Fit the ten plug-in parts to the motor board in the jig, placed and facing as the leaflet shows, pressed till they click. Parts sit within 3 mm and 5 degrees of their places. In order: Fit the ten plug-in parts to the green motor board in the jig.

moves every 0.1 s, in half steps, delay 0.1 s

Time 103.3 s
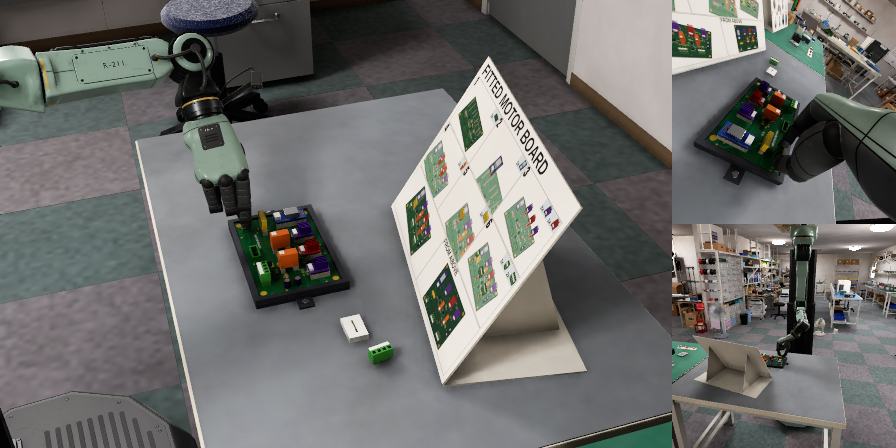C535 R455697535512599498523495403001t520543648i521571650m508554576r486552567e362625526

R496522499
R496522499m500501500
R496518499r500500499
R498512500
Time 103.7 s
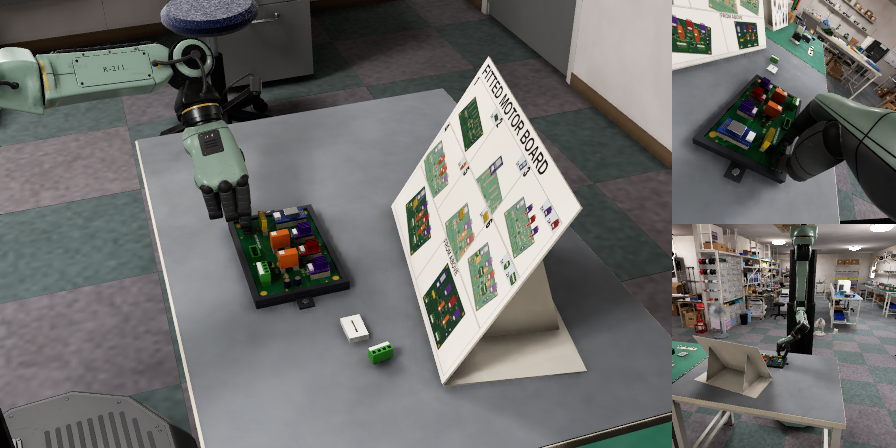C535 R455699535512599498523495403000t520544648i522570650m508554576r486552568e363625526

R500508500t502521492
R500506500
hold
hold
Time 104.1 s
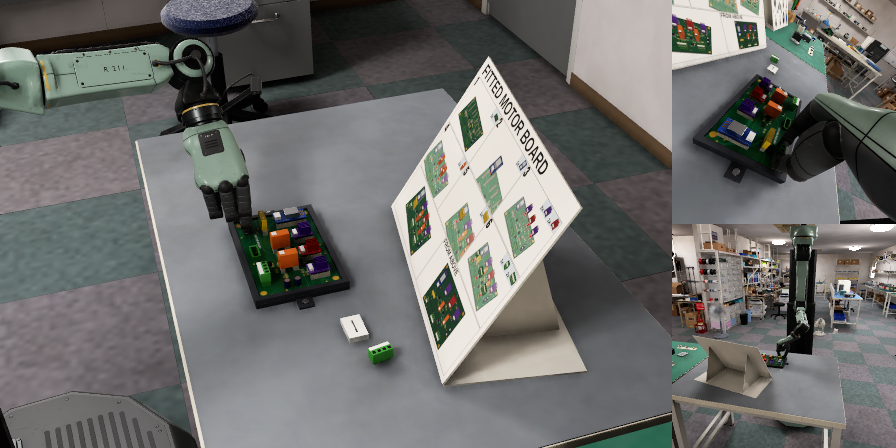C535 R455699535512599498523495403000t520543648i522571650m508554576r486552567e362625526

R500508500t502524491i503475490m500500499
R500510500t503525491
R498518502
R496526501
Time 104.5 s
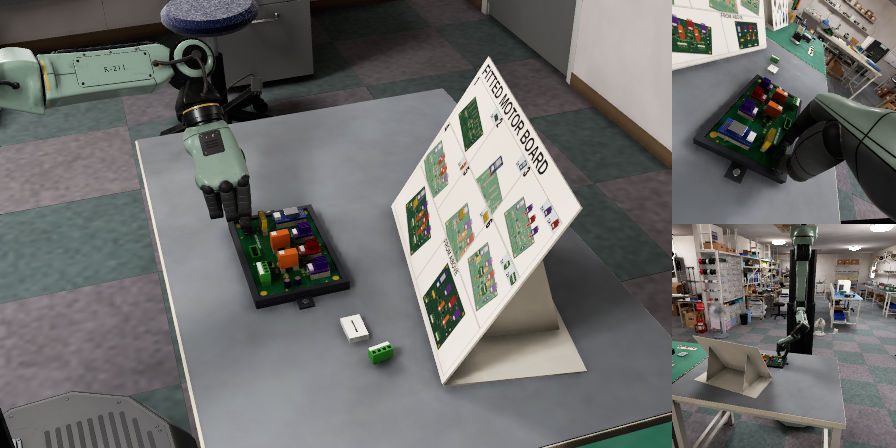C535 R455699535512599498523495403000t519544648i521571650m508554575r486552567e363625526

R496530499
R496532499
R496528499
R496524497499500504500
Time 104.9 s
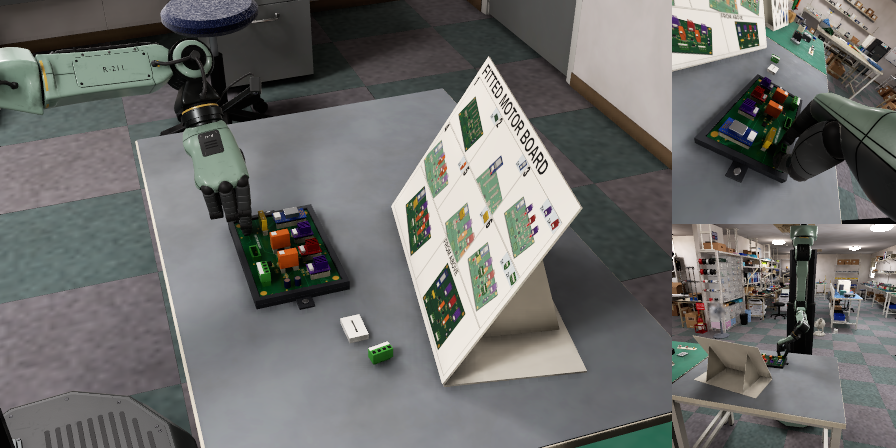C535 R455700535513599499523496403000t519545648i521572650m508554575r486552567e363625526

R496522497
hold
hold
R498516500
R500512502
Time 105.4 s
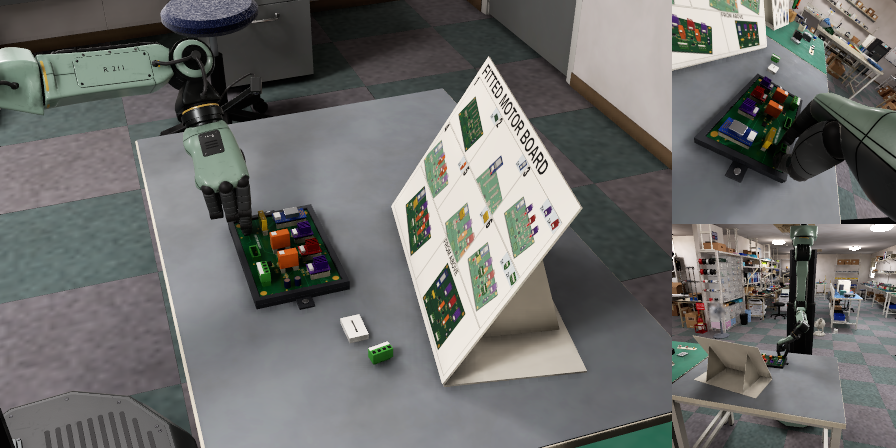C535 R455700535512599499523496403000t520545648i521572650m508554575r486552567e363625526

R498518502
R498526502
R496530501
R496534501
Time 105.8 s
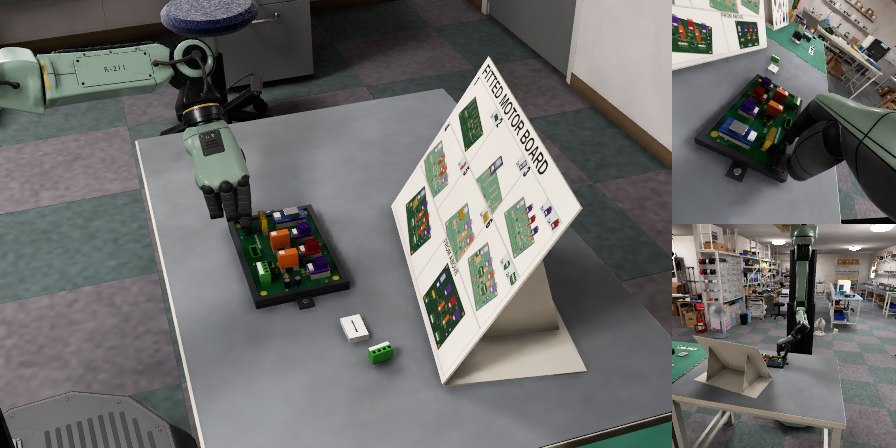C535 R455700535512599499523496403000t519545648i521572651m508554575r486552567e363625526

R496528499
R496524499
hold
hold
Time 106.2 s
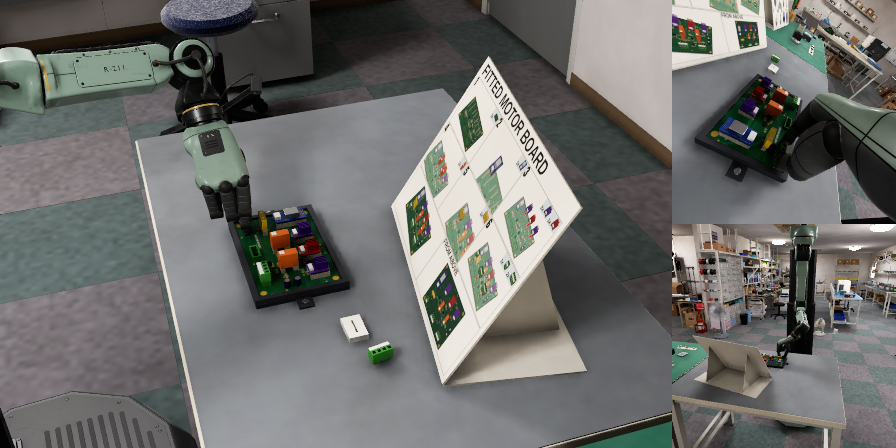C535 R455700535512599499523496403000t519545648i521572651m508554575r486552567e363625526

R496512499t501512496i502486495
R498502500t499500500i500499500
R498500500t499500500i500501500
R498498500t500499500
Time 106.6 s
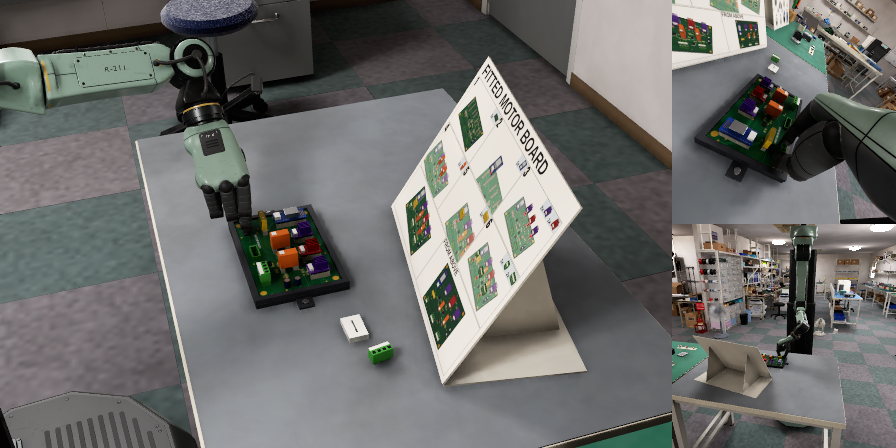C535 R455699535511599499523496403001t519544648i521574651m508554575r486552567e363625526

R496484499i500500499
R498468500t500499500i500500499
R504464501501496506500t500495499i499504499m500500501r500500501
R506470499502494513500t500494500m500500502r500498505
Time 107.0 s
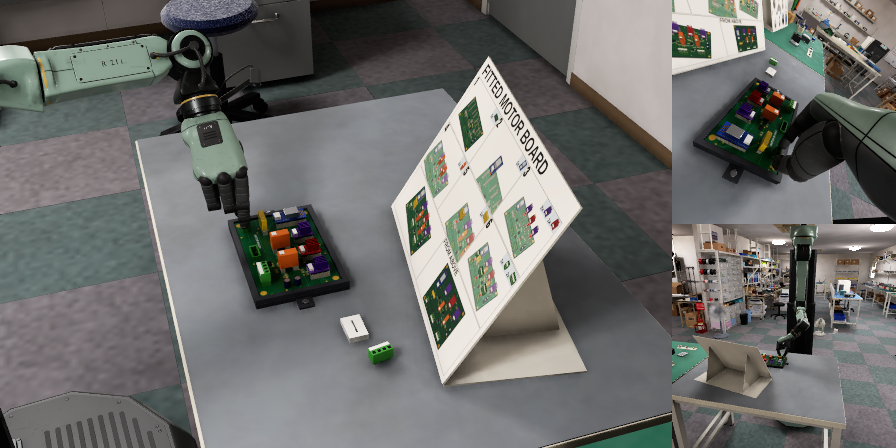C535 R454695535511599499524496403003t519542648i521575650m508554575r486552567e362625525

R509478497502494514500i500502500m500498508r500497508
R509484497502494514500t500497501i500499500m500496508r500497508
R504492499501496508500m500499508r500499506
Rm499501505r500500504
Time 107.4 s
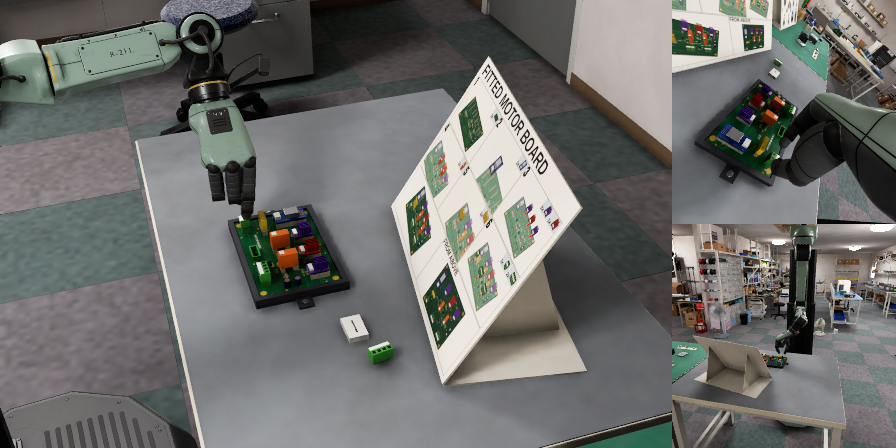C535 R456690535501600501528500404009t519536648i521578650m508551583r487548576e364625527

Rm499502504r500500503
Rm500500503
Rt501502500i500499500m500500503
R500504500t501505500i501496500
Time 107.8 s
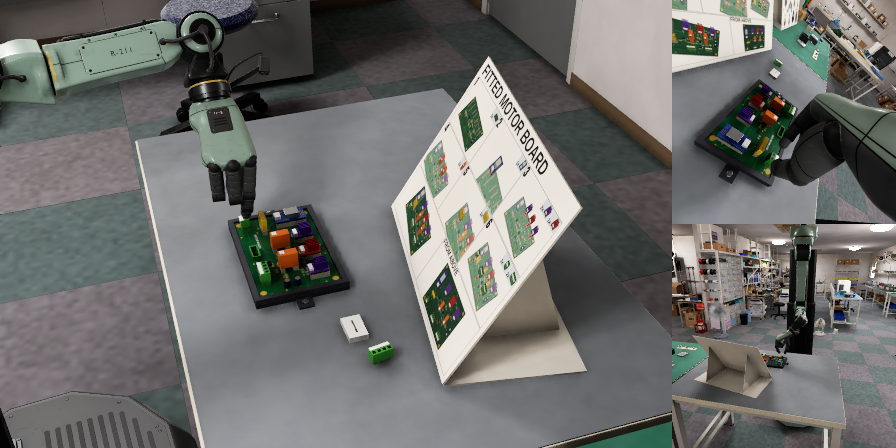C535 R456690535500600500528500404009t519536649i521577650m508552588r487548579e365625527

R500506500i500496500
R500506500t500505500i500496500
R500506500500500502500t500504500i500496500
R500506500t500504500i501496500
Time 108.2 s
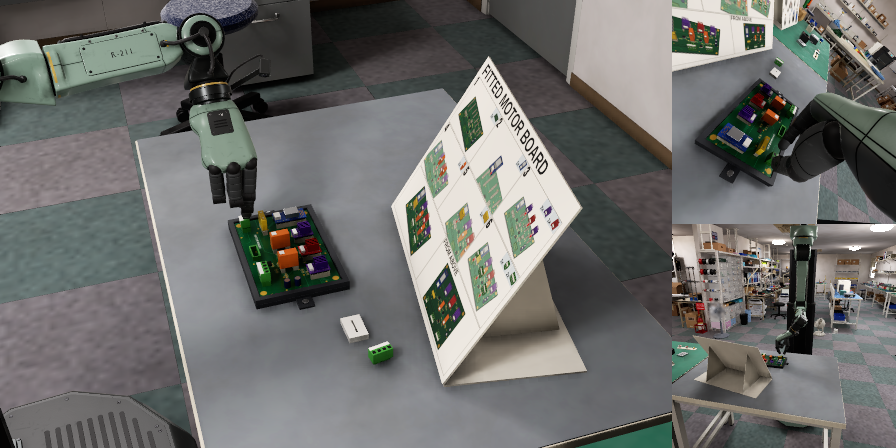C535 R456691535500600500529500404002t520542649i521573650m508552590r487548579e365625527

R500506500t500504500i501496500
R500508500t500505500i501496500
R500508500t500505500i500496500
R500510500t500505500i500496500
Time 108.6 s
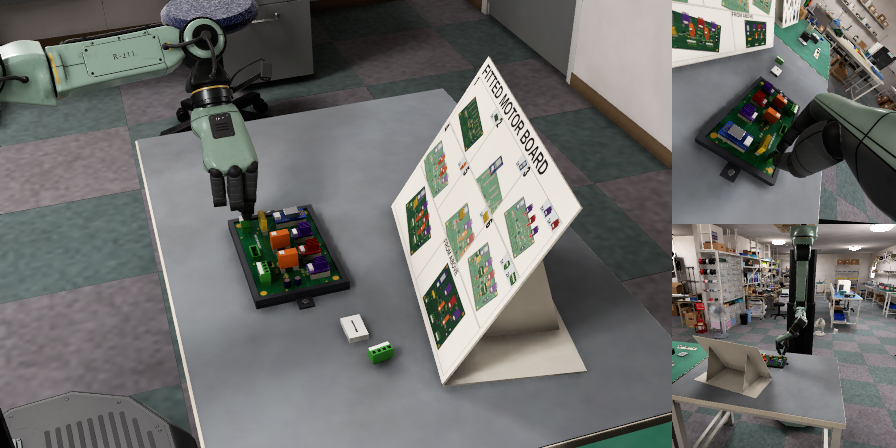C535 R456693535500600500529500404000t520547649i522568650m508553590r487548579e365625527

R498514500i500496500
R498518500i500498500
R494522499t500506498i501494498m500500498r500500499
R494524499t501511496i502491497m500499496r500500496
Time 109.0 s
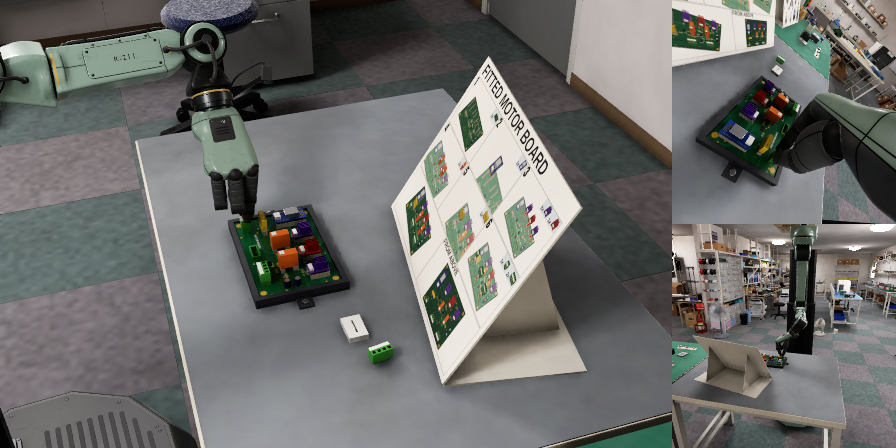C535 R456694535500600500528500404000t520549649i522565650m508553590r487548579e366625528

hold
R496516499m500500496r500500496
R498506500m500500496r500500497
R498496500m500500496r500500497
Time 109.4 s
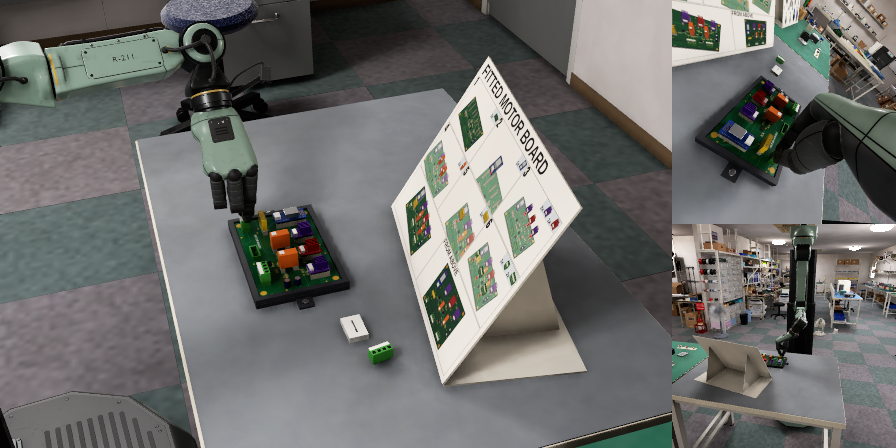C535 R456694535501600500528500404000t520550649i523565650m508552585r487548575e365625527

R500486500m500500496r500501497
R500470500m500500496r500501497
R500462500i501491497m500500496r500501497
R498476500m500500497r500501497
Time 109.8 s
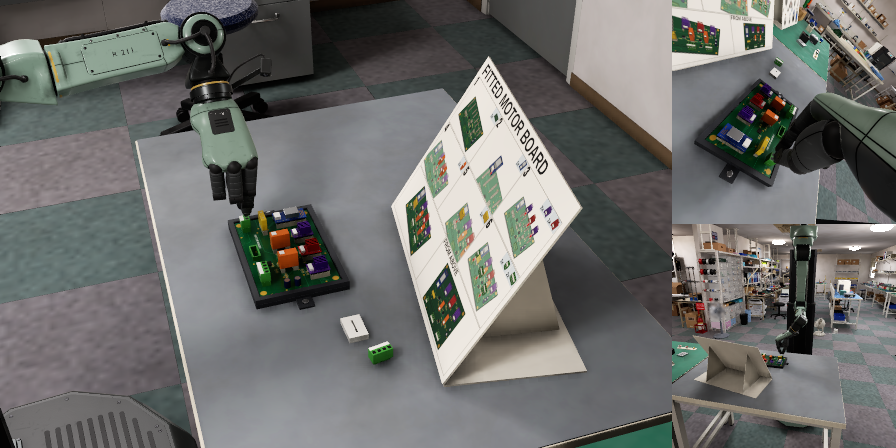C535 R456689535500600500529500404000t520551649i523565650m508552579r487549571e365625527

R500492500m500501498
Rm500501498r500501498
Rm500502498r500502499
R503500496500498500500m500501499
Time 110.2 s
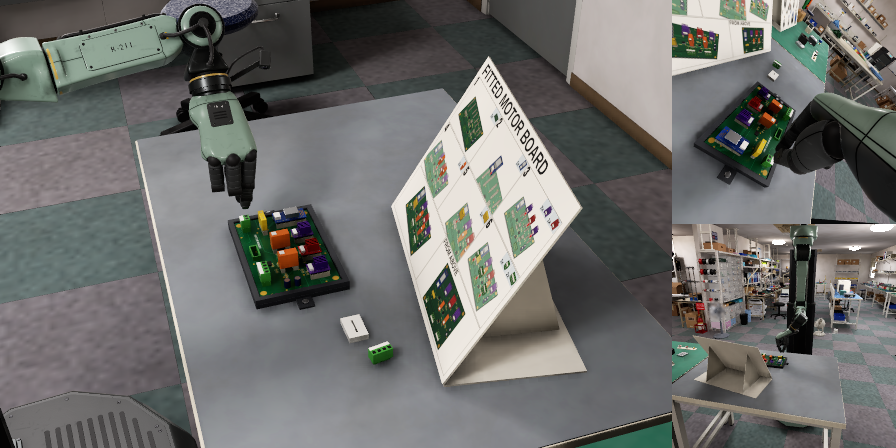C535 R456687535500600500529500404000t520550649i523564650m508553576r486551568e365625527

R517498475500484500500t500500499i500499499m500500502r500500502
R531496451498468502500t499485500i498513500m500500505r500499506
R542498434498458502500t499475500i497523500m500499511r500497510
R548504425498454502500t499477500i497522500m500499507r500497508
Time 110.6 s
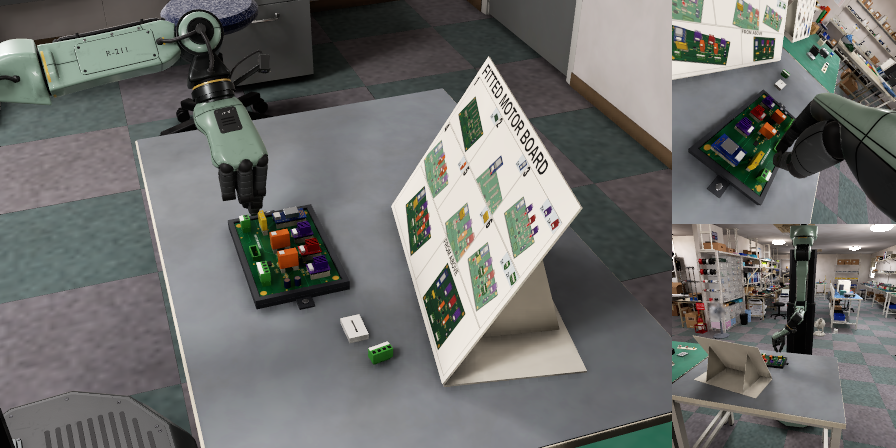C535 R460687527498600500544500410000t519543648i522571650m508554579r487551572e363625527

R547506427498454502500t500486500r500499506
R545504431498454500500m500500503r500500503
R544504433498456500500t501499500
R542504434496460499500
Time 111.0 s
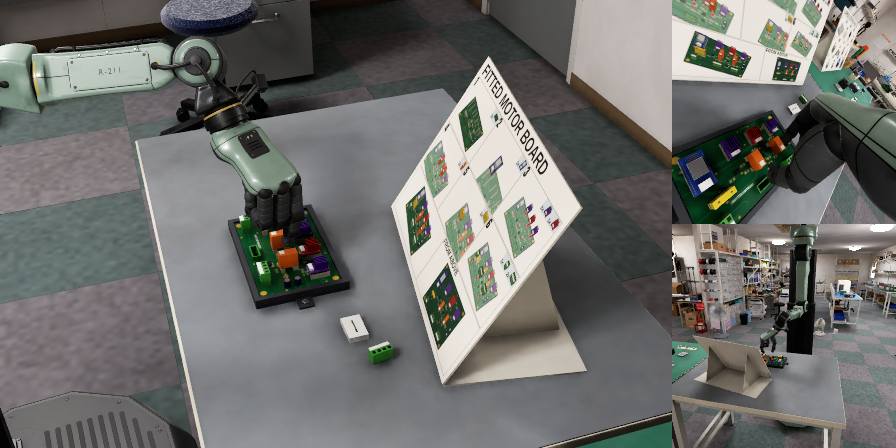C535 R470688512496600498572502431027t519524649i519589650m508552587r487549580e361625528

R539504438496462499500m500500502
R539504440496462497500m500500502
R539504440496460497500
R539502438496460499500
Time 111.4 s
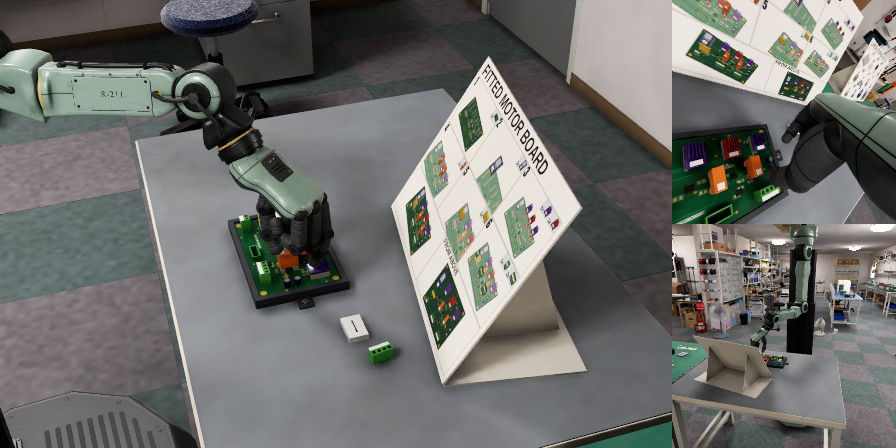C535 R479689498497600495589501455027t520525648i519589650m508552589r487549580e367625529

R539504438496462499500
R539504438496462499500
R539504438498462500500
R539502438498460500500
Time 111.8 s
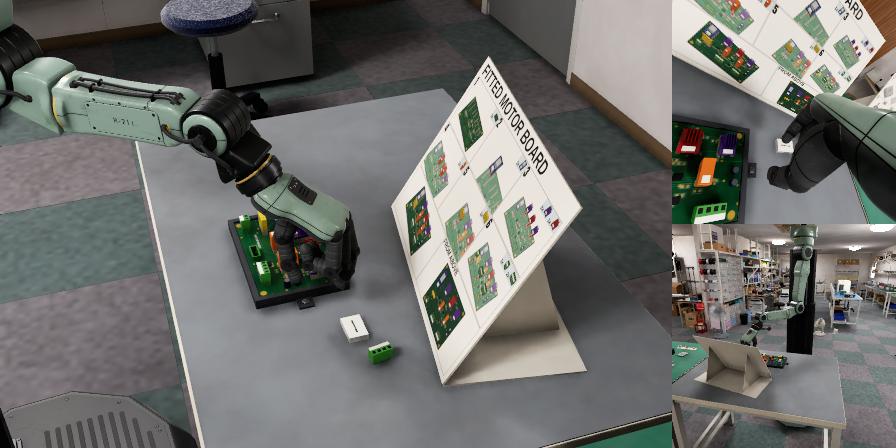C535 R488690484498600492599501483027t520525648i519589650m508552589r487549580e378624525

R540504434496458499500
R543504430496458499500
R542504432496458499500
R539504438496460497500
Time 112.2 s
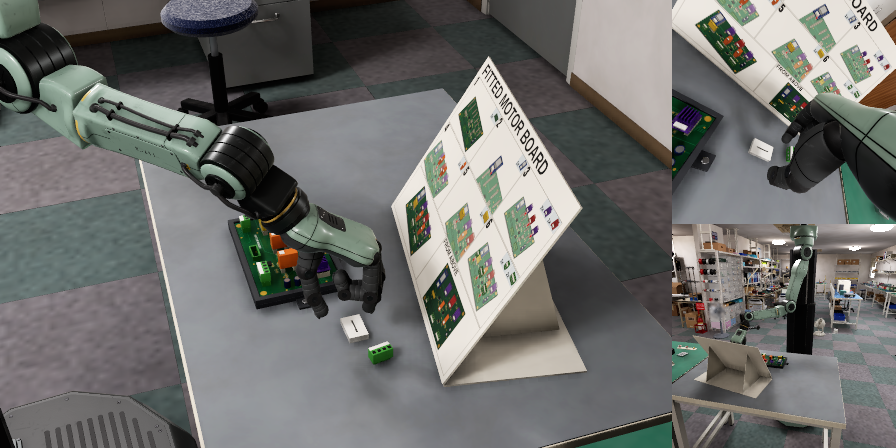C535 R497691469501600490599501515027t520525648i519589650m508552589r487549580e394621513

R537502442496462497500
R529500452498470500500
R522500465498478500500
R511500484
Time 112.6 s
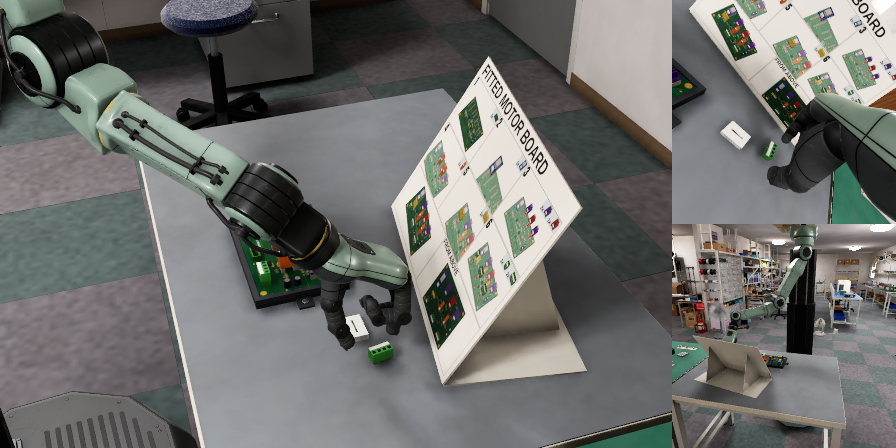C535 R504692458504599489592500540027t520525648i519589650m508552589r487549580e409612498

R503498494500496500500
hold
hold
R506510513500502500500t500501500
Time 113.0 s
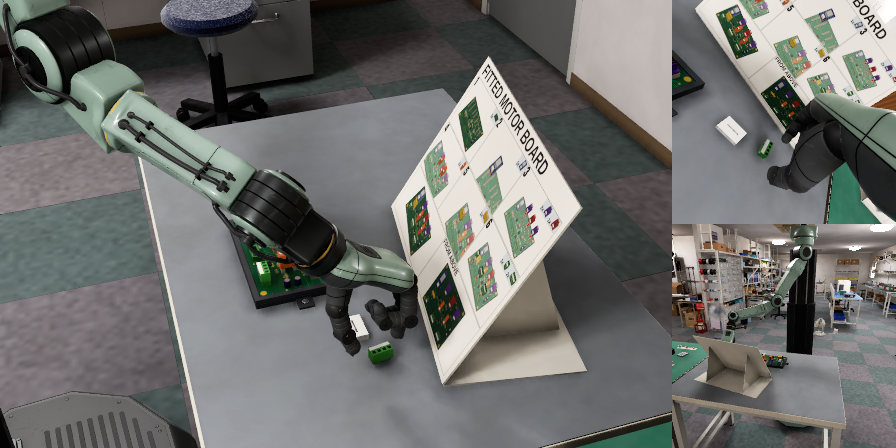C535 R505692456505599489590500543027t520525648i519589650m508552589r487549580e412609495

R512520522
R510526522t500505500i501496500m500500498r500500498
R508526514t500502500i500498500m500500501r500499500
R503526507t500502500i500498500m499500500
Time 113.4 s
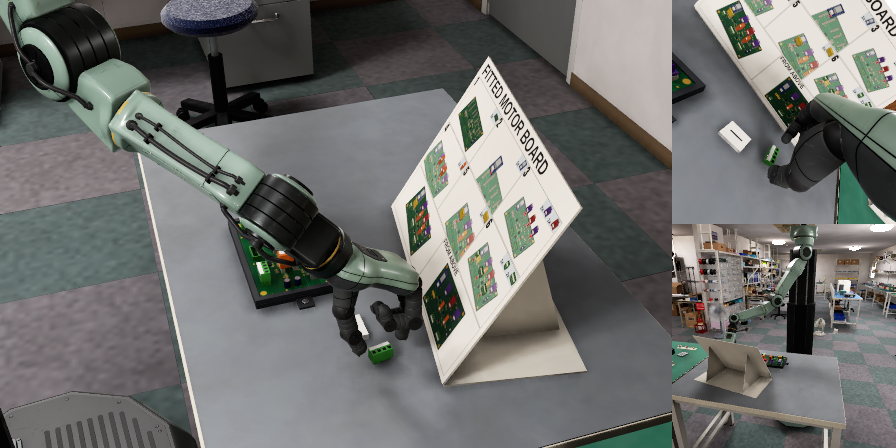C535 R507696460505599489590500543023t520527648i520587650m508552588r487549579e414608496

R500522502t500505499i500495499m500500498r500500498
R498514500t500499500i499500500m500501500r500501500
Rt500503500i500497500m501500500r500501499
Rt500497501i500502501m500500502r500500502
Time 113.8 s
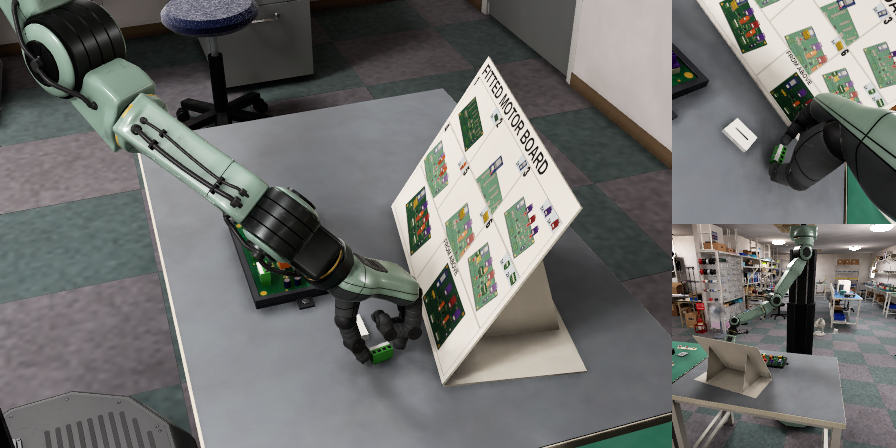C535 R507700461505599489590500543020t520529648i520585650m508552588r487549579e416607495

hold
R500500500t499500500i500499500
R500502500t500505500i501495500
R502504500i500494500
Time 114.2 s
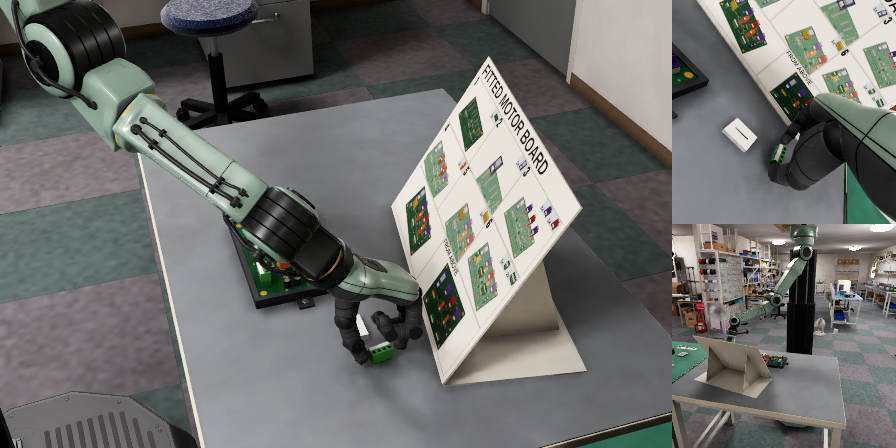C535 R507700461505599489590500543021t519529649i520585650m508552589r487548580e416607495

Rt500505500i500495500
R500502500t500504500i500495500
Rt500499500i500499500
Rt500503499i500495499m500500499r500500499
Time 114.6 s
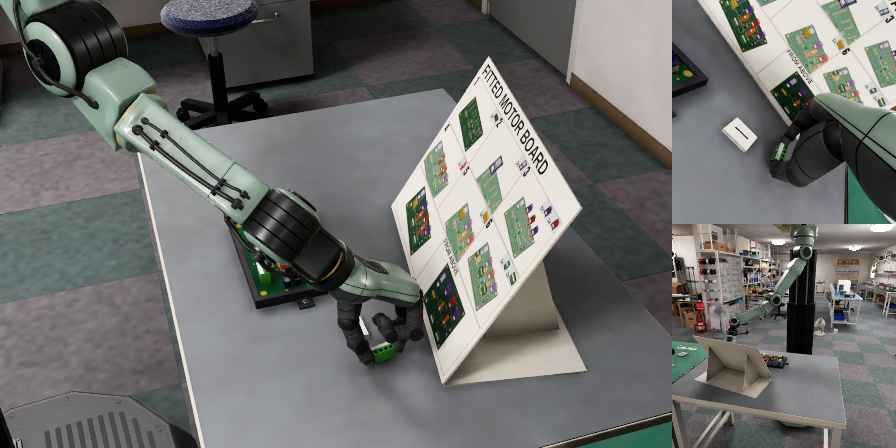C535 R508701461505599489591500543014t520533649i520580651m508552589r487548580e416606494

Rt500507498i501491498m500500496r500500496
Rt501509498i502490498
R500498500t501509498i502490497m500500496r500500496
R500484502m500500496r500500497
R500466502t501510498m500500496r500500497
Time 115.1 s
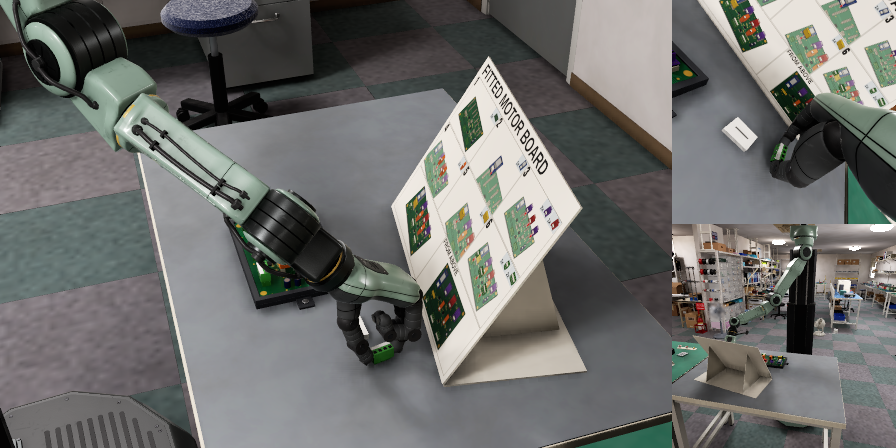C535 R507701461505599489590500543012t519534649i521578650m508552585r487548576e416606494

R498446502t501509498i501491498m500500496r500500497
R495434505500496500500m500500496r500501497
R479436525500482500500
R459448548500466500500m500500497r500501497
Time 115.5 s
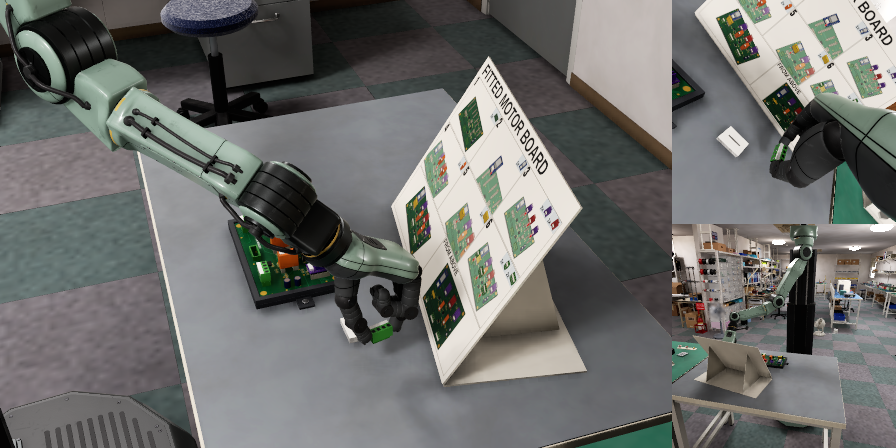C535 R507690461505599489590500544012t519534649i521578650m508552580r487549572e411610498

R441472567500452500500
R433492580502442500500t502510498m500501498r500501497
R428502585502438502500
R428502585502438502500
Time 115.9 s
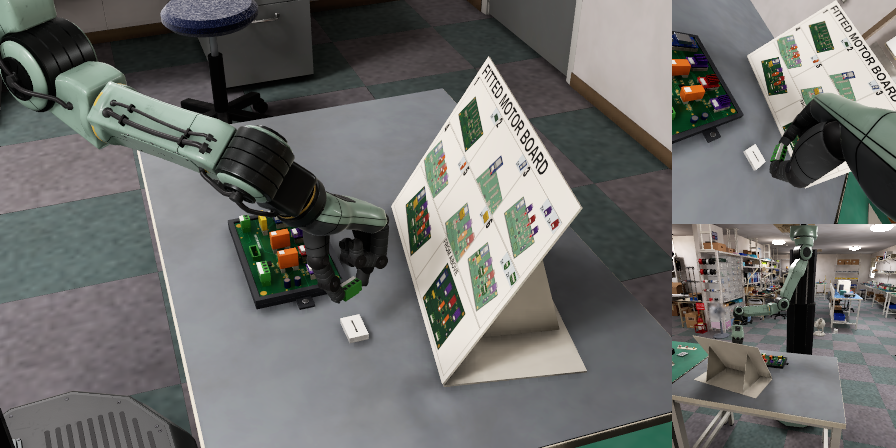C535 R496683475510599491571500571013t520534649i521578650m508553577r487550569e403616504

R430502585502438502500t501509498m500501499r500501499
R430502585502438502500
R428502583502440502500
R430502583502440502500
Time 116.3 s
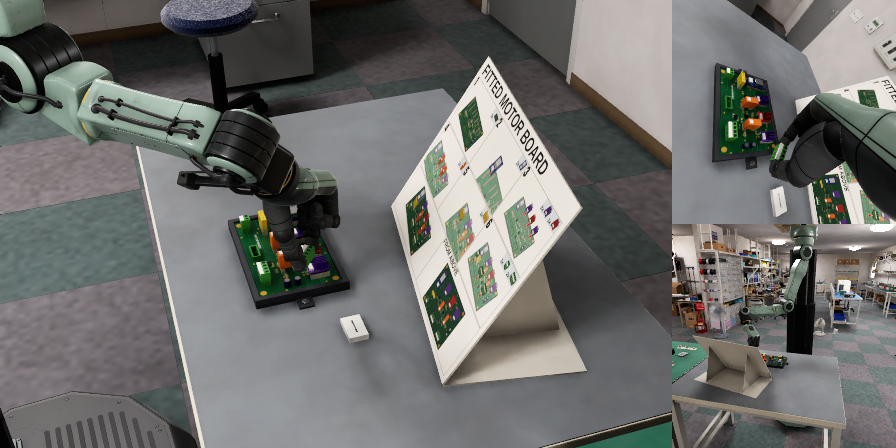C535 R480683494513599495532501595013t520534649i521579650m508554576r487551567e396620511

R430504583502438502500
R433510580502442502500
R448530562502454502500
R466548543502470502500
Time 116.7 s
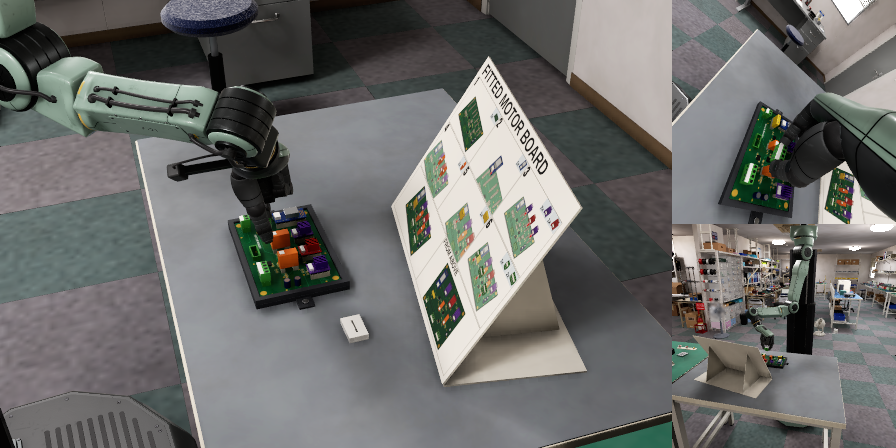C535 R465684512513599500488501599013t520534649i521579650m508554576r487551567e389622519

R482550521504484503500
R495542507
R500522500
R500506500
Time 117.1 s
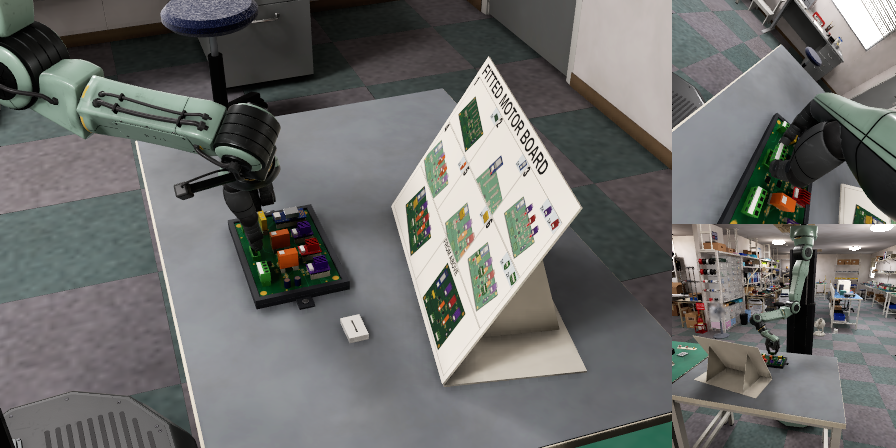C535 R461694517512599503473500596013t520534649i521579650m508554576r487551567e389623520

R500500500
hold
R500500500498500500500
R500502500
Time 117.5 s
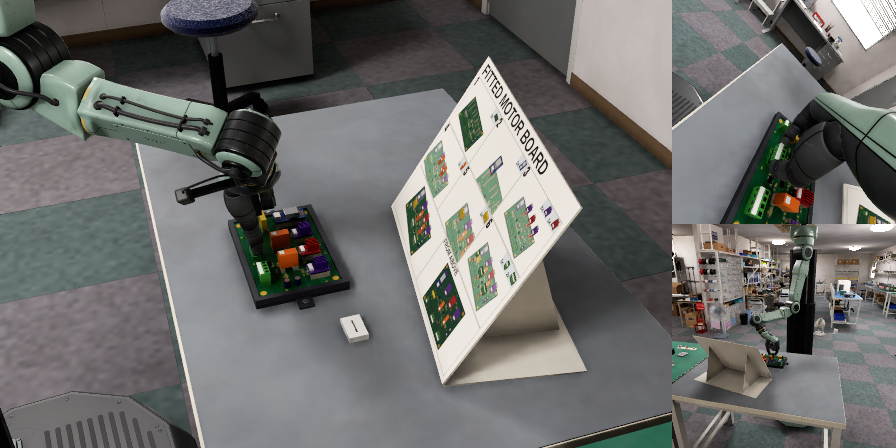C535 R461695517512599504473500596013t520534649i521579650m508554576r487551567e389622520

R500504500496500499500
R500506500
R500506502
R500506502
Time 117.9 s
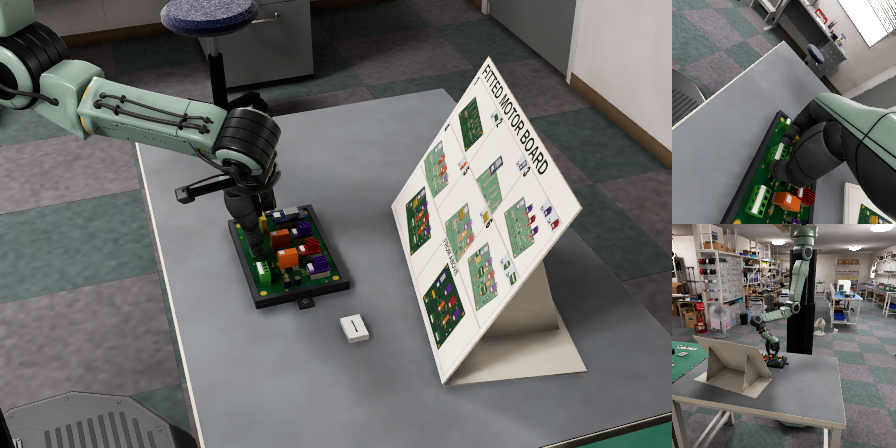C535 R461696517512599501474502596013t520534649i521579650m508554576r487551567e389623520

R500508500
hold
hold
R500508500t501512497i501488497m500500501r500500501
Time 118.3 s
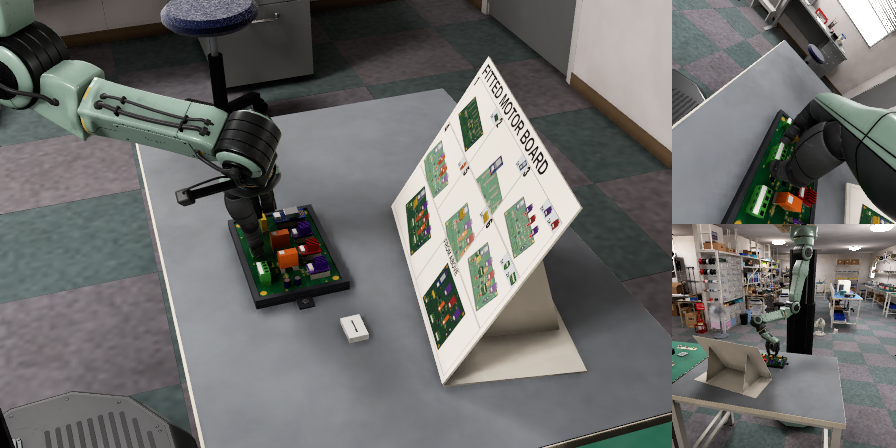C535 R461696517513599501473502596013t520534649i521579650m508554576r487551567e389623520

R498514500t503521494i503479494m500499502r500500502
R496520499t504529490i505472490
R496526501500500500500i505471490m499500500r499500500
R496528501m500501499r500500499
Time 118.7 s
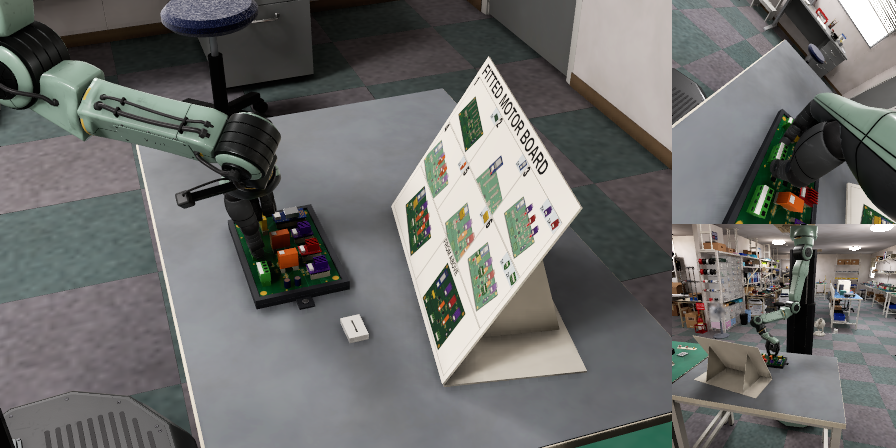C535 R461697517513599501473502596011t520535648i521578650m508553577r487551569e389622520

R496524501t503528491
R496520501i505471490
R498514502
hold
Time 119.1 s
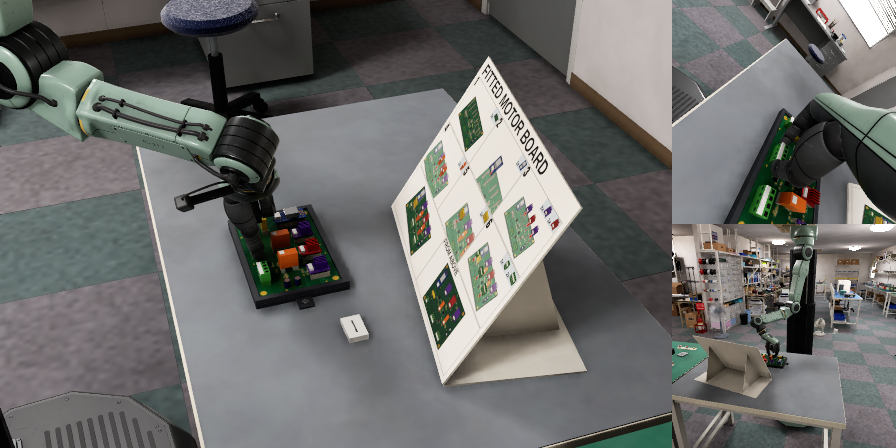C535 R461698517514599502473502596012t519535648i521578650m508554576r486551568e389622520

R498514502
hold
hold
R498508502t502514496i502485496
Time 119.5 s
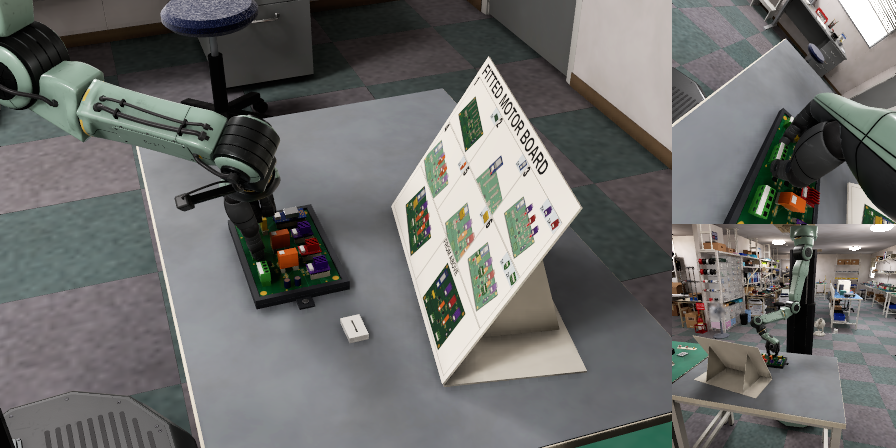C535 R461698517513599502474502596012t519535648i521578650m508554576r486551568e389623520

R498502502t500501500i500499500
Rt500499500i500501500
R498498500
R498474500t500500499i500501500
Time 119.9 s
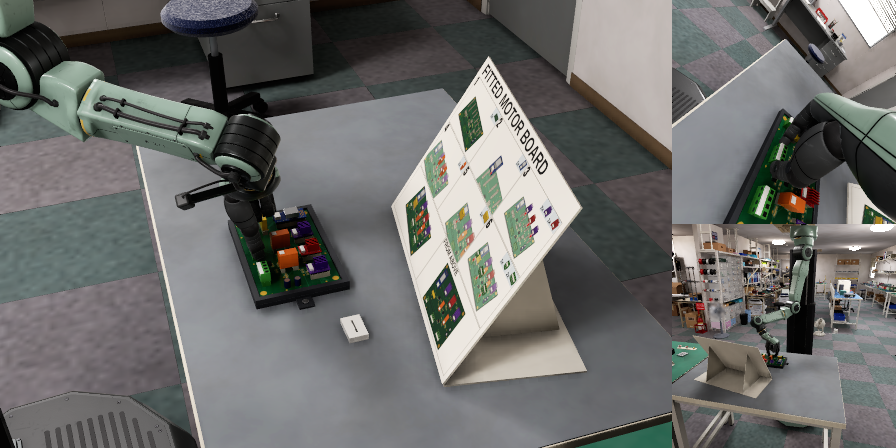C535 R461698517513599501473502596014t519533649i521579650m508554576r486551568e389623520

R498446502
R493428503500508502500t500496500i499504500m500500501r500500501
R483422503499518504500t500492501i499507500m500499506r500498505
R463424504501538508500m500498509r500499506
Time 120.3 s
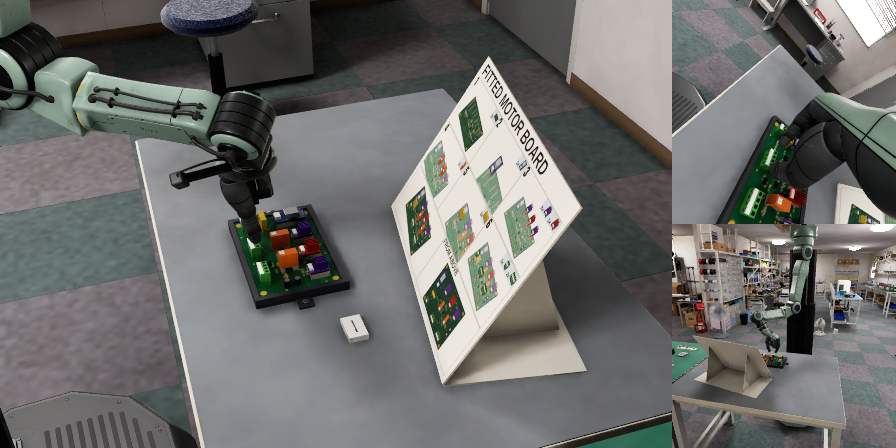C535 R460688518512599501476502597016t519532648i521581650m508554576r486551568e386623521

R446428507502556513500i499503500m500498509r500499506
R444436506502558513500m500500506r500499506
R448446505504554513500m500500503r500499505
R460462505504542511500m500500503r500499504
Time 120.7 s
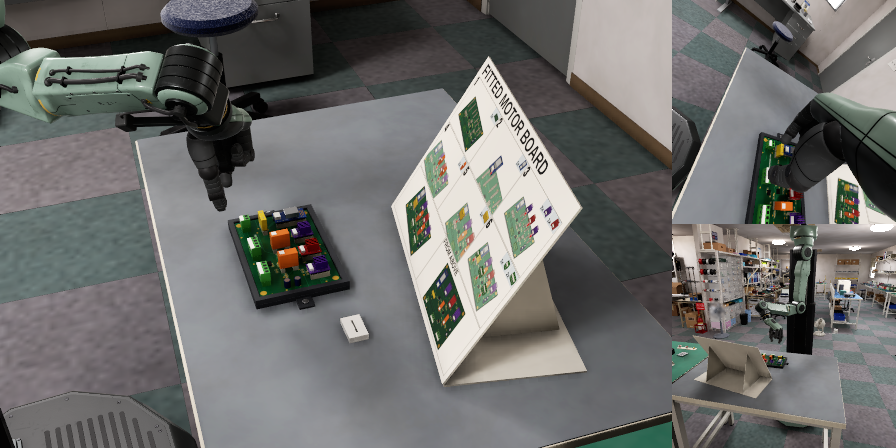C535 R450672519505600498511501599025t519525649i520587650m508552587r487549576e373625527

R475474504503528507500
R487488502501514504500
hold
R500500500
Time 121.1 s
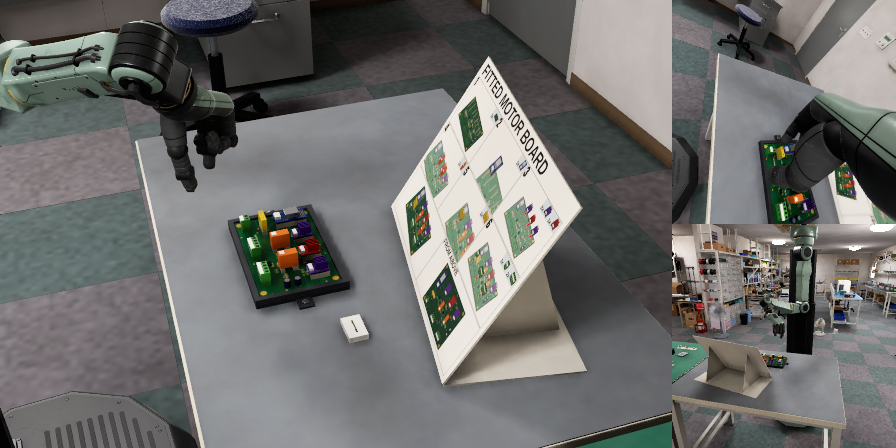C535 R443665520500600500533500594025t519525649i520587650m508552589r487548579e365625531

R500500500500500500500
R500500500
hold
hold
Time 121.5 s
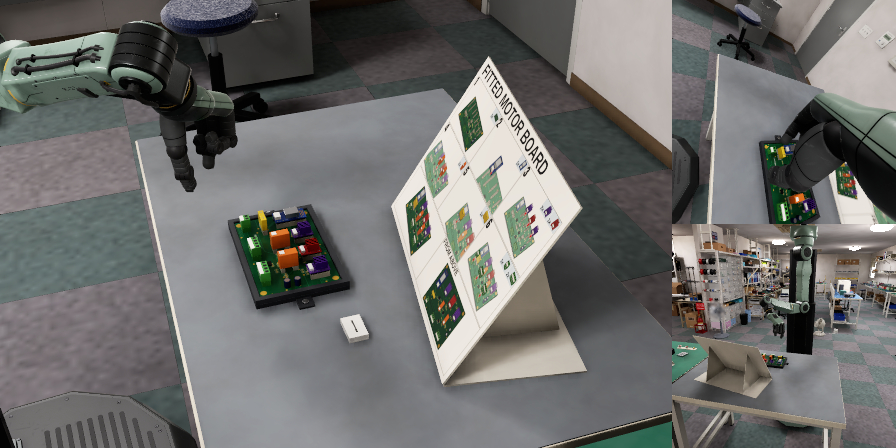C535 R443665520500600500533500594025t519525649i520587650m508552589r487548579e365625531

hold
hold
hold
hold
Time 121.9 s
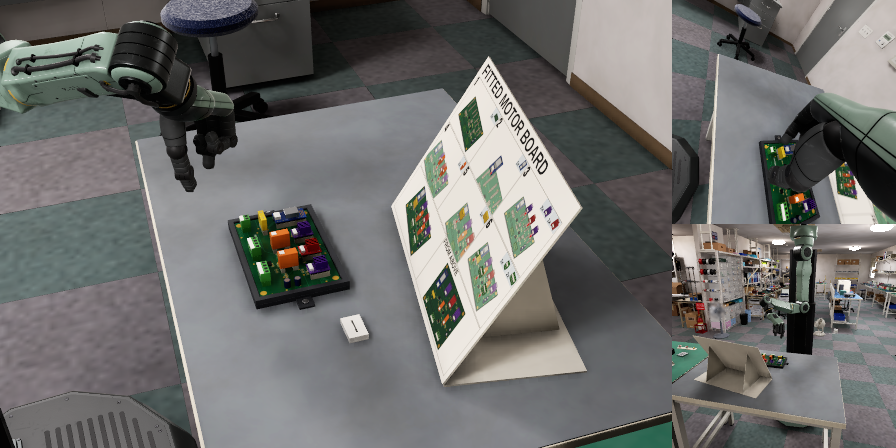C535 R443665520500600500533500594025t519525649i520587650m508552589r487548579e365625531

done
